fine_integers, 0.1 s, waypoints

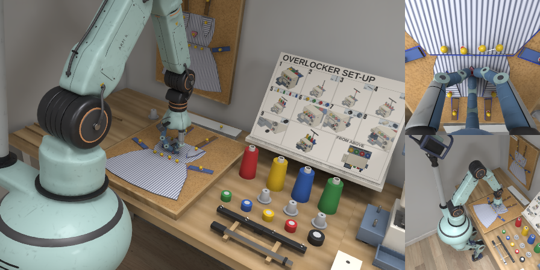R 365 -17 17, -1 0 -100, 52 85 -1, 7, tips 0 -12 147, 10 5 147, -9 5 146. Base. Camera -525 -574 668, 78 40 -49, 50 -86 9
36546,-1694,1699,-8442,-30131,38,658,0,-1203,14668,1050,452,14656,-926,477,14640,0,0,0

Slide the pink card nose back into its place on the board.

36901,-1624,1599,-8648,-30095,13,0,0,-752,14466,550,352,14456,-484,221,14424,-24,-15,1
